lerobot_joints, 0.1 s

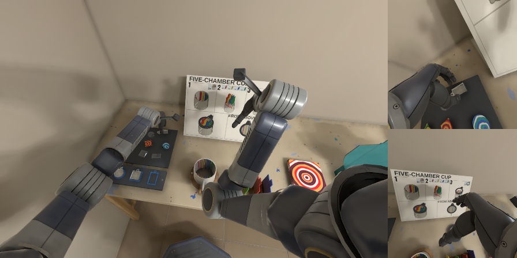R joints -25 36 41 126 -27 -108 20, 456 -282 1096, 27 25 -93, 64 -77 -3, 96, tips 15 -12 123, 21 106 124, 4 106 125, -13 107 122, -28 104 102. L joints -6 55 -50 32 24 -44 26, 677 -4 843, 0 0 -100, -98 22 0, 34, tips 15 -22 124, 23 -71 125, 6 -72 125, -10 -40 66, -21 -39 60. Torso joints 660. Base. Camera 108 -20 1516, 61 -16 -78, -25 -97 0
{"right_j1.pos": -24.8, "right_j2.pos": 35.9, "right_j3.pos": 41.0, "right_j4.pos": 125.9, "right_j5.pos": -26.6, "right_j6.pos": -107.6, "right_j7.pos": 20.0, "right_grip.pos": 100, "right_thumb_x.pos": 14.9, "right_thumb_y.pos": -12.0, "right_thumb_z.pos": 123.1, "right_index_x.pos": 21.1, "right_index_y.pos": 105.6, "right_index_z.pos": 124.2, "right_middle_x.pos": 3.9, "right_middle_y.pos": 106.3, "right_middle_z.pos": 125.3, "right_ring_x.pos": -12.6, "right_ring_y.pos": 106.7, "right_ring_z.pos": 121.6, "right_little_x.pos": -28.2, "right_little_y.pos": 104.4, "right_little_z.pos": 102.2, "left_j1.pos": -6.4, "left_j2.pos": 55.3, "left_j3.pos": -50.4, "left_j4.pos": 31.8, "left_j5.pos": 24.4, "left_j6.pos": -43.7, "left_j7.pos": 26.5, "left_grip.pos": 36, "left_thumb_x.pos": 15.3, "left_thumb_y.pos": -22.0, "left_thumb_z.pos": 124.2, "left_index_x.pos": 23.5, "left_index_y.pos": -71.1, "left_index_z.pos": 125.1, "left_middle_x.pos": 6.0, "left_middle_y.pos": -71.6, "left_middle_z.pos": 125.2, "left_ring_x.pos": -10.0, "left_ring_y.pos": -40.2, "left_ring_z.pos": 66.5, "left_little_x.pos": -21.2, "left_little_y.pos": -38.9, "left_little_z.pos": 59.8, "t1.pos": 660.3, "forward.pos": 0.0, "left.pos": 0.0, "turn_left.pos": 0.0}

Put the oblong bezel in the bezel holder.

{"right_j1.pos": -24.8, "right_j2.pos": 35.9, "right_j3.pos": 41.0, "right_j4.pos": 125.9, "right_j5.pos": -26.6, "right_j6.pos": -107.6, "right_j7.pos": 20.0, "right_grip.pos": 100, "right_thumb_x.pos": 14.9, "right_thumb_y.pos": -12.0, "right_thumb_z.pos": 123.1, "right_index_x.pos": 21.1, "right_index_y.pos": 105.6, "right_index_z.pos": 124.3, "right_middle_x.pos": 3.9, "right_middle_y.pos": 106.3, "right_middle_z.pos": 125.3, "right_ring_x.pos": -12.6, "right_ring_y.pos": 106.7, "right_ring_z.pos": 121.6, "right_little_x.pos": -28.2, "right_little_y.pos": 104.3, "right_little_z.pos": 102.2, "left_j1.pos": -7.4, "left_j2.pos": 55.1, "left_j3.pos": -50.1, "left_j4.pos": 29.1, "left_j5.pos": 24.5, "left_j6.pos": -41.4, "left_j7.pos": 26.3, "left_grip.pos": 36, "left_thumb_x.pos": 15.5, "left_thumb_y.pos": -21.8, "left_thumb_z.pos": 124.2, "left_index_x.pos": 24.0, "left_index_y.pos": -70.7, "left_index_z.pos": 125.3, "left_middle_x.pos": 6.0, "left_middle_y.pos": -70.8, "left_middle_z.pos": 125.4, "left_ring_x.pos": -10.1, "left_ring_y.pos": -40.2, "left_ring_z.pos": 66.5, "left_little_x.pos": -20.6, "left_little_y.pos": -39.0, "left_little_z.pos": 59.4, "t1.pos": 660.3, "forward.pos": -0.2, "left.pos": -0.1, "turn_left.pos": 0.0}
